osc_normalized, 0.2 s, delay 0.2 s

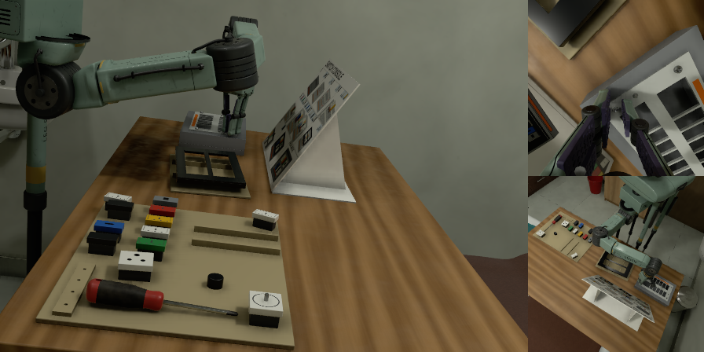R 472 442 69, 0 1 -100, -95 32 0, 15. Base. Camera 939 -1144 454, -21 93 -29, 96 26 14

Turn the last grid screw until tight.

[0.018, 0.004, -0.002, 0.000, 0.005, 0.633, 0.76, 0.000, 0.000, 0.000]
